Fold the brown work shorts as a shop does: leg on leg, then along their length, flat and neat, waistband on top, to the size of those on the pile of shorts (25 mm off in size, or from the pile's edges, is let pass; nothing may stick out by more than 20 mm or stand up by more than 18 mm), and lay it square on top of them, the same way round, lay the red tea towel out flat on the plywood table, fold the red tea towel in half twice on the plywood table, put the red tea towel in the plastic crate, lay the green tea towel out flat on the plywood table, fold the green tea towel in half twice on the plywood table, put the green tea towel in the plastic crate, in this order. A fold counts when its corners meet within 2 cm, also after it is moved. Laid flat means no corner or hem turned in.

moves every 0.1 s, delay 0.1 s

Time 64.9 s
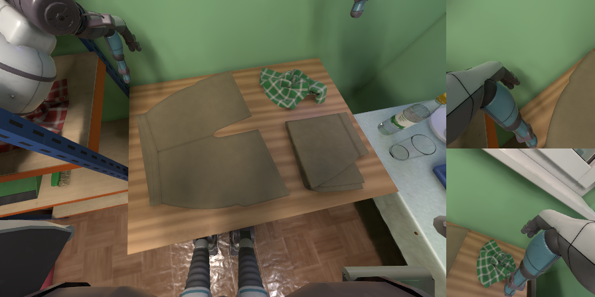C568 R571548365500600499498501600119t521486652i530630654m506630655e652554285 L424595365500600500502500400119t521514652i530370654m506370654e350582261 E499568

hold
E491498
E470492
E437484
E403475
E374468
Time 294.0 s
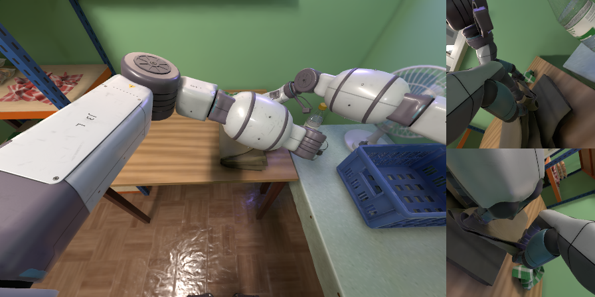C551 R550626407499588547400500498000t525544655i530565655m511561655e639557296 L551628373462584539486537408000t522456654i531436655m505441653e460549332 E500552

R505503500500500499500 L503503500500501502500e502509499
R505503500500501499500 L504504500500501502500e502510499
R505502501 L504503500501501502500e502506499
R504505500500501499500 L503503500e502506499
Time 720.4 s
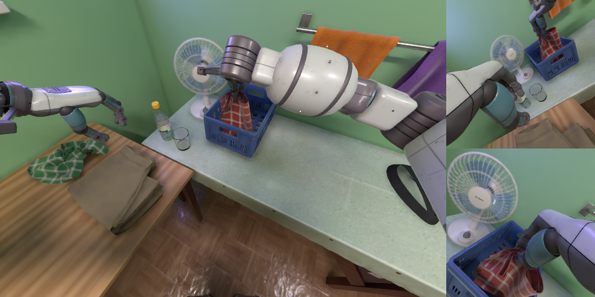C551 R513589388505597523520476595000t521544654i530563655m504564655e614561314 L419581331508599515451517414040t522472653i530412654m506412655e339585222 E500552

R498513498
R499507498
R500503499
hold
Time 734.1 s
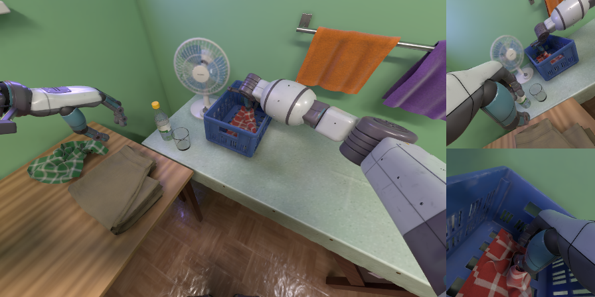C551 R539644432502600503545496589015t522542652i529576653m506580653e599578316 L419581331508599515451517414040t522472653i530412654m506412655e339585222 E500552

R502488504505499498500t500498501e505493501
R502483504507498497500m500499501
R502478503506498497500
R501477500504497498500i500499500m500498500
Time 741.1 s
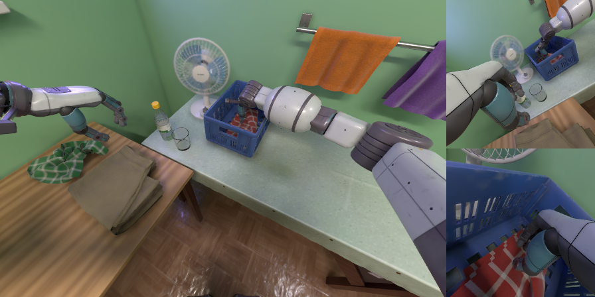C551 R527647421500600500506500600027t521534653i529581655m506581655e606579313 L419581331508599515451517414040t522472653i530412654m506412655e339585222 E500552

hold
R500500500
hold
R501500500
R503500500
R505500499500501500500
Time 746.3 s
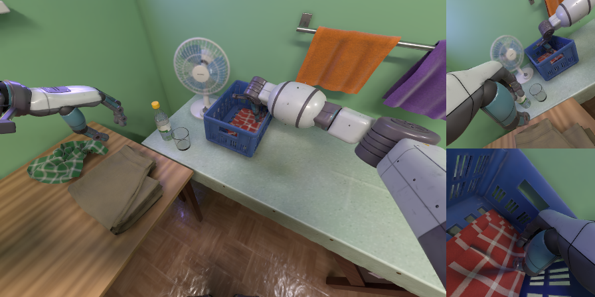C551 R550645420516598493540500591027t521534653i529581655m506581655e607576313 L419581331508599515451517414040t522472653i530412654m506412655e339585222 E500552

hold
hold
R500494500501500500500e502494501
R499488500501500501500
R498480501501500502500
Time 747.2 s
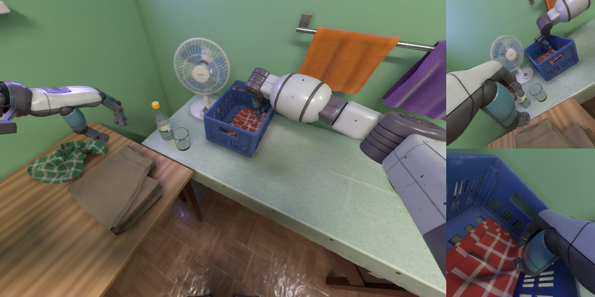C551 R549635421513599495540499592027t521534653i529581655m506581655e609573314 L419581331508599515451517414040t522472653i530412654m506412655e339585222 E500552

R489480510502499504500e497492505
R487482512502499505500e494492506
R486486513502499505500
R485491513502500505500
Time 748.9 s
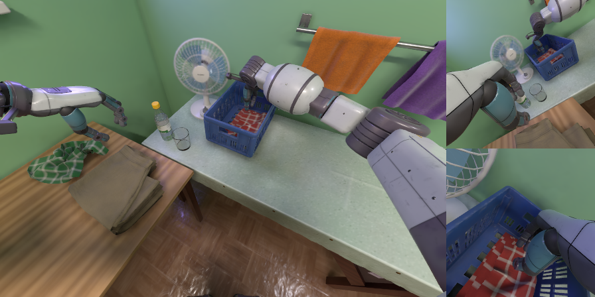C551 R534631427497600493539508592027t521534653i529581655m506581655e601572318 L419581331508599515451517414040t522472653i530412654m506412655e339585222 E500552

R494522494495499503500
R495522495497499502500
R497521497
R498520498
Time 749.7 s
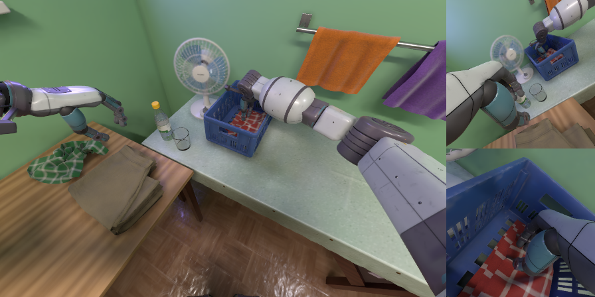C551 R531646423494599486538515591027t521534653i529581655m506581655e598579317 L419581331508599515451517414040t522472653i530412654m506412655e339585222 E500552

hold
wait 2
R500502500
R500503500
R500504500
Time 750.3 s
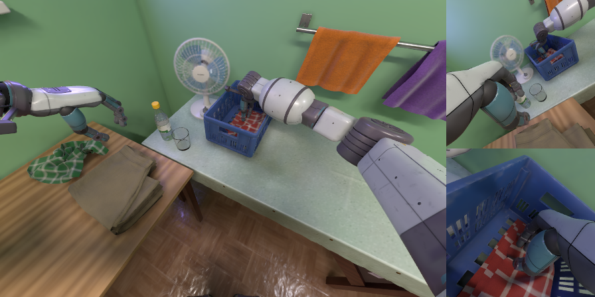C551 R531647423494599487538515591027t521534653i529581655m506581655e598579316 L419581331508599515451517414040t522472653i530412654m506412655e339585222 E500552

R500503501
R500503500
R500503500
R500503500
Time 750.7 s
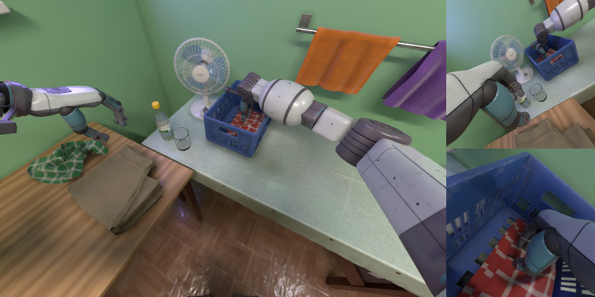C551 R531648423494599487538515591027t521534653i529582655m506581655e597580316 L419581331508599515451517414040t522472653i530412654m506412655e339585222 E500552

R500503500
R500500500
hold
hold
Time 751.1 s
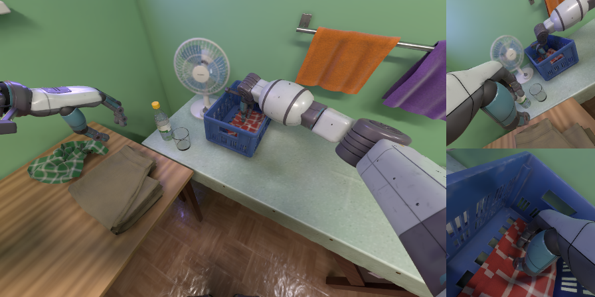C551 R531648424494599487538515591027t521534653i529581655m506581655e597580316 L419581331508599515451517414040t522472653i530412654m506412655e339585222 E500552

Ri501500500
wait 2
R500499500
R499498501
R499498504
R499499506i499500500
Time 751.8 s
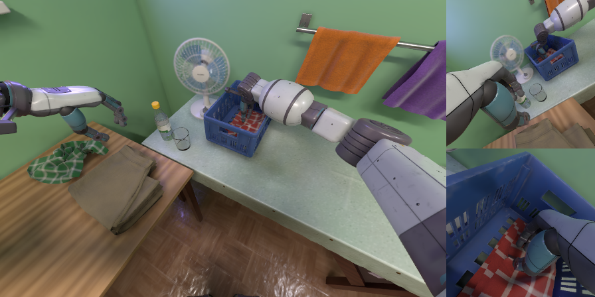C551 R531648424494599487538515591026t521534653i530581655m506581655e597580316 L419581331508599515451517414040t522472653i530412654m506412655e339585222 E500552

R499500507
R499500508
R500500508
R500500508
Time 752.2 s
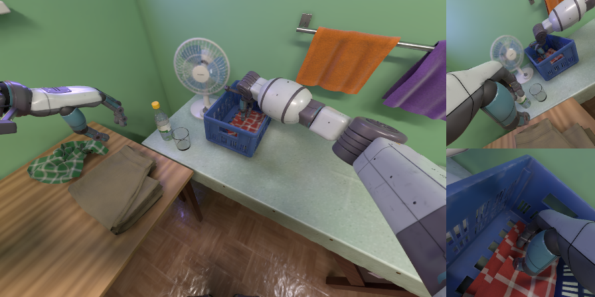C551 R531648426494599486538515591026t521534653i530581654m506581655e595580317 L419581331508599515451517414040t522472653i530412654m506412655e339585222 E500552

R499500508
R498500508
R499500508
R499501507
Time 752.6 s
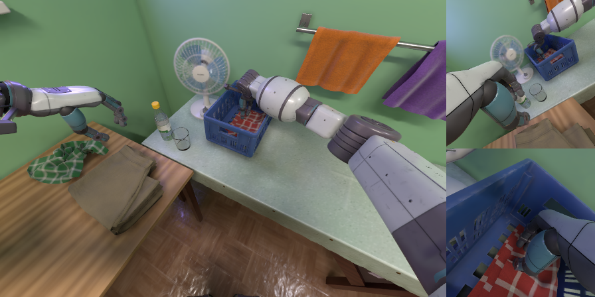C551 R530648430494599486538515591026t521534653i529581654m506581655e592579319 L419581331508599515451517414040t522472653i530412654m506412655e339585222 E500552

R500500505
hold
hold
hold
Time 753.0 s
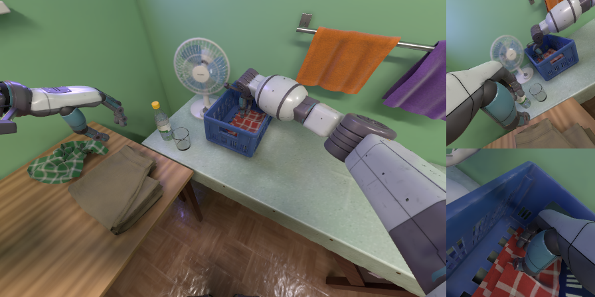C551 R530648432494599487538515591026t521534653i529581654m506581655e590579320 L419581331508599515451517414040t522472653i530412654m506412655e339585222 E500552

hold
R500497500498500500500
R500494500497500501500
R500491500496501502500
R501491499495501502500
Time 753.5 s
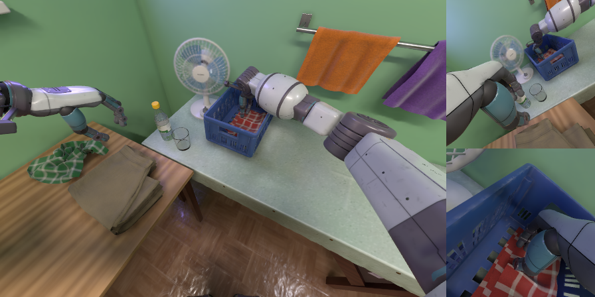C551 R530646431493598484538518591026t521534653i529581654m506581655e589578320 L419581331508599515451517414040t522472653i530412654m506412655e339585222 E500552

R501493496494500502500
R502496493494500502500
R503499490495500502500
R503499489496500502500
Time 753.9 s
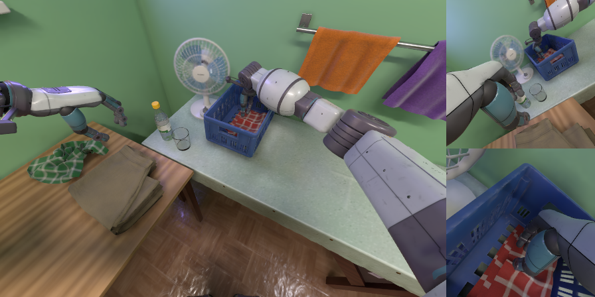C551 R531644429490597476538526589026t521534653i529581654m506581655e589577321 L419581331508599515451517414040t522472653i530412654m506412655e340585222 E500552

R501502490497500501500
R500504494
R499507497499500500500e500499500
R500507499
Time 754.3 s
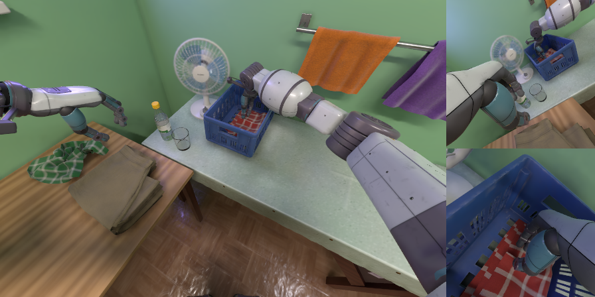C551 R531645426489596473537529588026t521534653i529581654m506581655e591578320 L419581331508599515451517414040t522472653i530412654m506412655e339585222 E500552

hold
hold
hold
R500500500
R500501500
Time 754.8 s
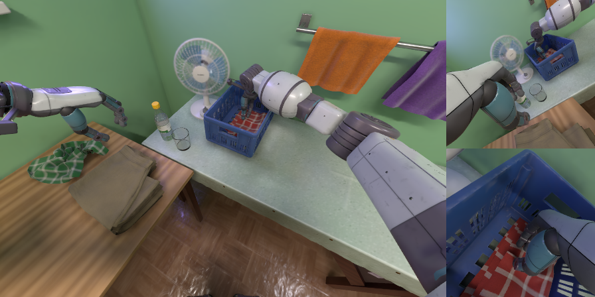C551 R531646425489596473537529588026t521534653i529581654m506581655e591578320 L419581331508599515451517414040t522472653i530412654m506412655e339585222 E500552

R500502500
R500502500
R500502500
R499502500
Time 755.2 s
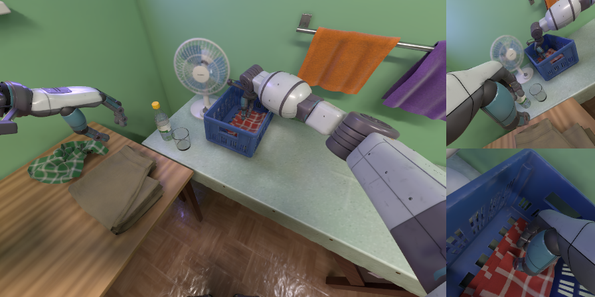C551 R531647425489596473537529588026t521534653i529581654m506581655e591578320 L419581331508599515451517414040t522472653i530412654m506412655e339585222 E500552

R499502500
R500502500
R500502500
R500502500
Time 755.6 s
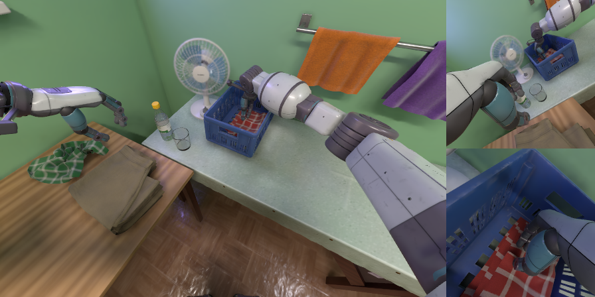C551 R531648425489596473537529588026t521534653i529581654m506581655e590578320 L419581331508599515451517414040t522472653i530412654m506412655e340585222 E500552

R500500500
Ri501501500
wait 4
Ri500501501
hold
hold
R499500502i499501500
R499500504
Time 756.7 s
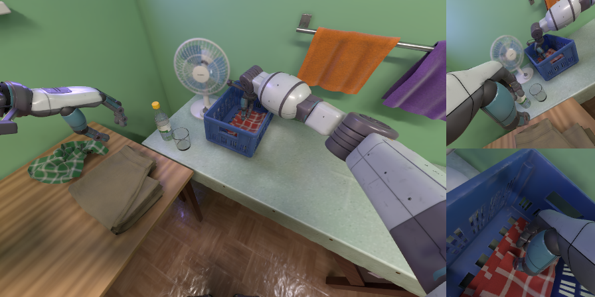C551 R531648426489596473537529588026t521534653i530581655m506581655e590578320 L419581331508599515451517414040t522472653i530412654m506412655e339585222 E500552

R499500506
R499500506
R499500505
R500500503
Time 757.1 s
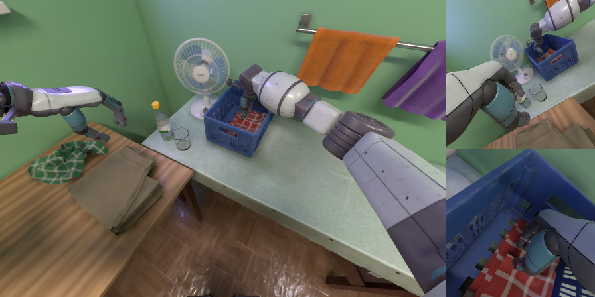C551 R531648427489596473537530588026t521534653i529581655m506581655e588578321 L419581331508599515451517414040t522472653i530412654m506412655e340585222 E500552

Ri501501500
hold
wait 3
R500500501
R499500502
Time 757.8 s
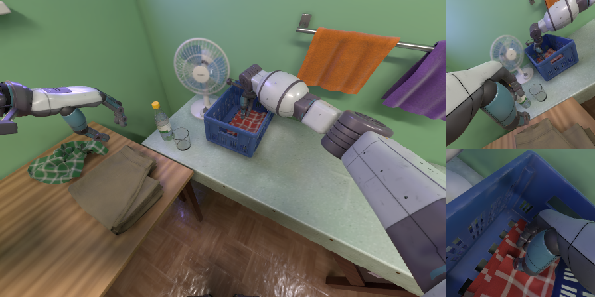C551 R531648428489596473537529588027t521534653i530582655m506581655e588578321 L419581331508599515451517414040t522472653i530412654m506412655e340585222 E500552

R499499504
R498500505
R498500506i499500500
R498500506
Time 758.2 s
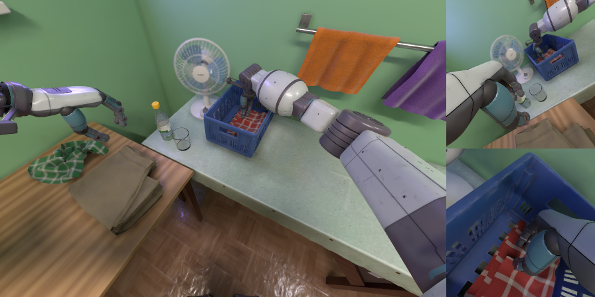C551 R530647430488596473537529588027t521534653i530582655m506581655e586577322 L419581331508599515451517414040t522472653i530412654m506412655e339585222 E500552

R499500507
R499500506
Ri501500500
R499500501
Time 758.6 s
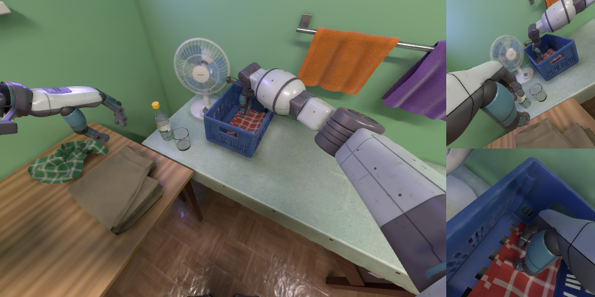C551 R530647432488596473537530588026t521534653i529581654m506581655e583576323 L419581331508599515451517414040t522472653i530412654m506412655e340585222 E500552

hold
hold
hold
hold
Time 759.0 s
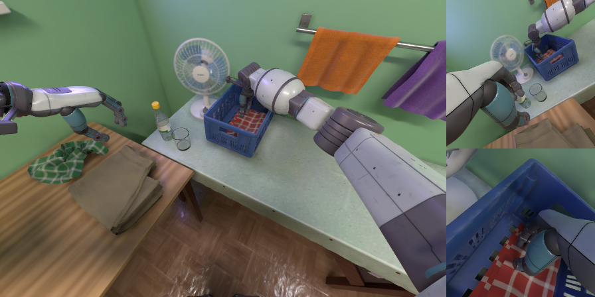C551 R530647432489596473537529588026t521534653i530581654m506581655e582576323 L419581331508599515451517414040t522472653i530412654m506412655e339585222 E500552

R500495500501500499500
R500489499502500499500
R500482498504499498500
R502479497506499498500
R506478495507498497500
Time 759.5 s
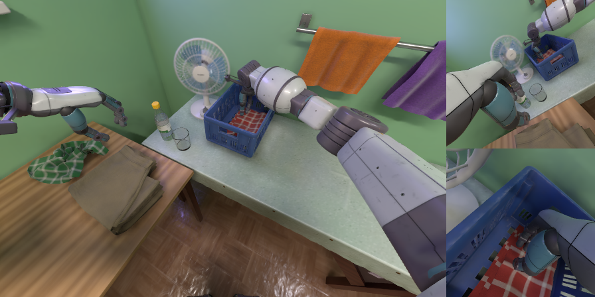C551 R530644432490597476537526589027t521534653i530581654m506581655e585575322 L419582331508599515451517414040t522472653i530412654m506412655e340585222 E500552

R510480494507498497500e527494492
R514482493507498497500e528493492
R516482494507498498500
R516482495506498498500
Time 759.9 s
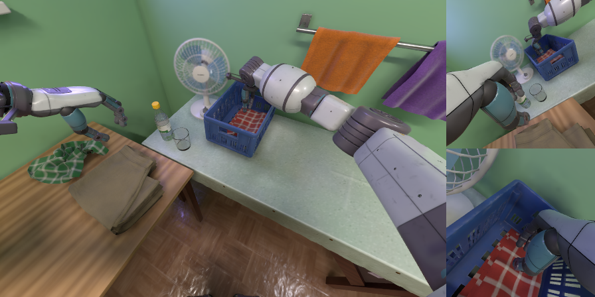C551 R533635430495599486536515592027t521534653i530581654m506581655e595573320 L419582331509598515451517414040t522472653i530412654m506412655e340585222 E500552

R516483497505498498500
R515484499504498499500
R514487500503498499500
R511490500502498499500
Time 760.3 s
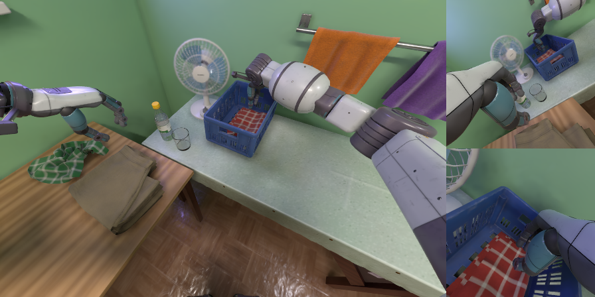C551 R540629429498600494534506594027t521534653i530581654m506581655e604572317 L419582331509598515451517414040t522472653i530412654m506412655e340585222 E500552

R509493501502499499500
R505496501
hold
hold
